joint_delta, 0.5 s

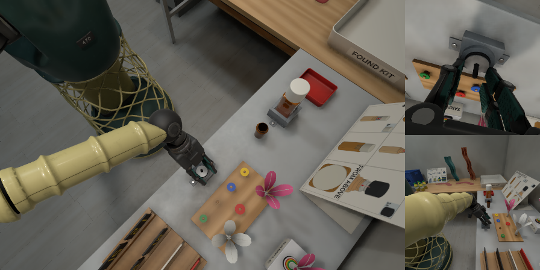R joints 108 31 59 117 60 63 -83, 746 -45 58, 53 0 -85, 1 100 1, 37. Torso joints 583. Camera 860 -122 784, -26 22 -94, 74 67 -5

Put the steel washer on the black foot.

R500500500500500499500515
